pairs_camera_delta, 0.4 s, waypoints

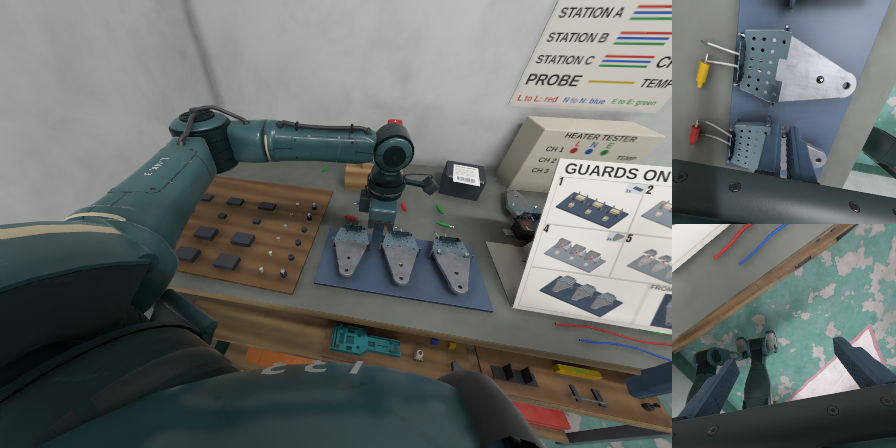R 434 225 259, 0 73 68, 87 34 -36, 110. L 93 27 507, 0 73 68, -19 67 -72, 8. Base. Head 29 43. Camera 451, 0 -73 -68

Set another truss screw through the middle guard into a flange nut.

R: position x=+0 y=+0 z=+0 rotation rx=+0.0 ry=-0.1 rz=+0.0 | L: position x=+86 y=+1 z=+4 rotation rx=+0.5 ry=+0.0 rz=-0.7 grip=-8
